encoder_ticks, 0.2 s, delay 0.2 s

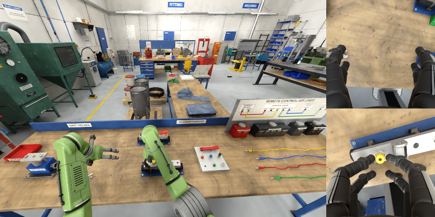R joints -29 6 62 49 66 -156 -161, 497 36 99, 0 0 -100, -23 -97 0, 19, tips 18 -17 146, 18 18 147, -18 17 147, -18 -18 146. L joints 22 -16 69 77 137 145 -154, 516 314 157, 38 -9 -92, 11 -98 15, 126, tips 18 74 147, 18 -74 147, -18 -74 147, -18 74 147. Torso joints 725. Base. Camera 123 -3 733, 84 -5 -54, -6 -100 0
1714,2111,2749,2601,2804,277,220,19,18,-17,146,18,18,147,-18,17,147,-18,-18,146,2301,1869,2835,2929,3605,3693,295,126,18,74,147,18,-74,147,-18,-74,147,-18,74,147,725,0,0,2048

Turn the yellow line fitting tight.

1714,2111,2749,2601,2804,277,221,0,18,-8,143,18,2,141,-18,1,141,-18,-4,141,2301,1869,2835,2929,3605,3693,295,126,18,74,147,18,-74,147,-18,-74,147,-18,74,147,725,0,0,2048
